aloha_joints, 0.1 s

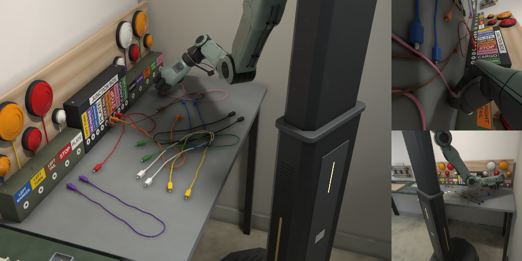R joints 24 23 66 52 -85 -142, 672 -68 19, 63 12 -77, -19 98 0, 2, tips 19 40 149, 21 70 151, 8 52 89, -13 49 80. Torso joints 761. Base. Camera -670 940 880, 63 -56 -54, -67 -74 -1
[0.414, 0.395, 1.146, 0.912, -1.476, -2.481, 0.02, 0.019, 0.040, 0.149, 0.021, 0.070, 0.151, 0.008, 0.052, 0.089, -0.013, 0.049, 0.080, 0.761, 0.000, 0.000, 0.000]

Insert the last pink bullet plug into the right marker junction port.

[0.414, 0.397, 1.143, 0.912, -1.474, -2.483, 0.00, 0.020, 0.046, 0.147, 0.022, 0.063, 0.148, 0.008, 0.052, 0.089, -0.013, 0.049, 0.079, 0.761, 0.000, 0.000, 0.000]
